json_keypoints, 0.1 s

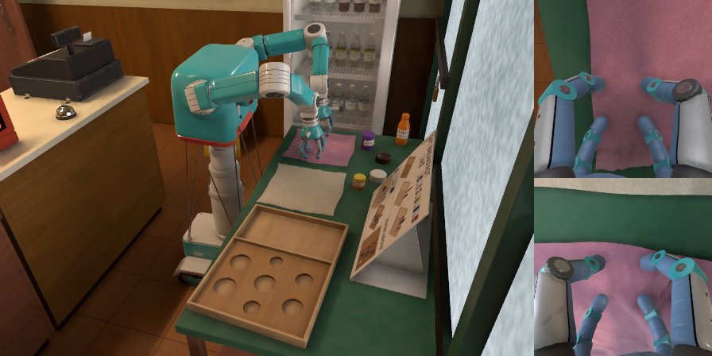R 432 -125 24, 11 -1 -99, -66 75 -8, 51, tips 0 -32 123, 32 0 123, 0 32 123, -32 0 123. L 441 65 23, 11 0 -99, 66 -75 7, 52, tips 0 32 123, 33 0 123, 0 -33 123, -33 0 123. Base. Camera 629 -1520 841, -22 80 -55, 97 25 -3
{"right": {"points": [418.3, -123.6, 143.1, 455.3, -151.5, 26.8, 408.2, -98.2, 20.9], "thumb": [0.0, -32.4, 122.9], "index": [32.4, 0.0, 123.2], "middle": [0.0, 32.4, 123.2], "ring": [-32.4, 0.0, 123.2]}, "left": {"points": [428.5, 65.4, 142.4, 465.1, 38.5, 25.7, 417.2, 92.3, 20.6], "thumb": [0.0, 32.5, 122.9], "index": [32.7, 0.0, 123.2], "middle": [0.0, -33.2, 122.8], "ring": [-32.8, 0.0, 123.2]}, "base": [0.0, 0.0, 0.000]}

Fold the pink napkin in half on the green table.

{"right": {"points": [419.2, -123.6, 135.7, 456.3, -151.7, 19.4, 408.9, -98.0, 13.5], "thumb": [0.0, -33.2, 122.6], "index": [32.7, 0.0, 123.2], "middle": [0.0, 32.7, 123.2], "ring": [-32.8, 0.0, 123.2]}, "left": {"points": [429.3, 65.5, 135.0, 465.9, 38.5, 18.3, 418.1, 92.2, 13.1], "thumb": [0.0, 32.1, 122.9], "index": [32.2, 0.0, 123.0], "middle": [0.0, -32.9, 122.8], "ring": [-32.3, 0.0, 123.0]}}
